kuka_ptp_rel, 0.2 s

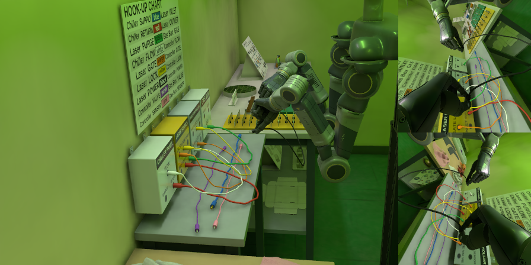R joints 33 18 -26 134 49 -102 -59, 396 -125 230, 54 1 -84, 21 97 15, 2, tips 14 35 124, 16 58 125, 7 45 62, -10 43 56, -22 42 51. L joints -15 18 23 134 38 -110 -69, 399 115 230, 53 -1 -85, -21 97 -15, 2, tips 14 -34 125, 16 -57 126, 7 -45 62, -10 -43 56, -22 -42 51. Torso joints 647. Base. Camera 266 1499 730, 23 -91 -34, -97 -21 -8

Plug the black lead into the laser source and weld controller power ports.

R: PTP_REL {A1 -4.13, A2 3.70, A3 -1.52, A4 -7.01, A5 -0.87, A6 7.43, A7 -1.34}
R: GRIP(0.1)
R: SET_thumb({thumb_x 0.6, thumb_y 5.1, thumb_z -3.1})
R: SET_index({index_x 0.9, index_y -4.7, index_z -3.0})
L: PTP_REL {A1 -1.25, A2 2.83, A3 -2.10, A4 -6.80, A5 -1.04, A6 6.42, A7 -3.25}
L: GRIP(0.0)
L: SET_thumb({thumb_x 0.5, thumb_y -5.0, thumb_z -2.5})
L: SET_index({index_x 1.5, index_y 4.7, index_z -2.2})
